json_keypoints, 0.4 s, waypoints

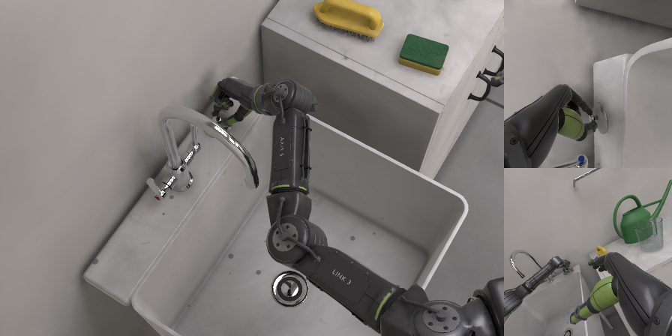R 436 -58 1080, -10 92 -39, 97 18 17, 96, tips 15 -12 123, 21 106 124, 4 106 125, -13 107 122, -28 104 102. L 657 472 888, -12 68 -72, -98 -18 -1, 7, tips 15 -30 124, 16 -59 126, 6 -44 69, -10 -40 61, -21 -39 55. Camera -192 525 2373, 43 -6 -90, -22 -98 -4
{"right": {"points": [447.6, -167.6, 1127.1, 379.8, -67.9, 1070.3, 492.2, -47.5, 1090.2], "thumb": [14.9, -12.0, 123.1], "index": [21.1, 105.6, 124.2], "middle": [3.9, 106.3, 125.3], "ring": [-12.6, 106.7, 121.6], "little": [-28.2, 104.3, 102.2]}, "left": {"points": [671.2, 389.9, 974.8, 644.0, 469.5, 888.2, 670.2, 474.3, 888.5], "thumb": [15.2, -29.7, 124.3], "index": [15.8, -58.9, 125.9], "middle": [6.3, -43.9, 69.2], "ring": [-9.7, -39.8, 61.0], "little": [-20.6, -39.2, 54.9]}}

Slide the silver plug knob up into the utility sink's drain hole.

{"right": {"points": [447.7, -167.4, 1127.0, 379.9, -67.8, 1070.2, 492.3, -47.3, 1090.2]}, "left": {"points": [669.6, 386.8, 982.2, 645.6, 467.0, 895.6, 665.2, 470.6, 895.8], "thumb": [16.1, -38.7, 122.3], "index": [17.7, -49.4, 122.4], "middle": [6.3, -44.0, 64.4], "ring": [-9.6, -40.7, 57.7], "little": [-21.0, -40.3, 52.0]}}
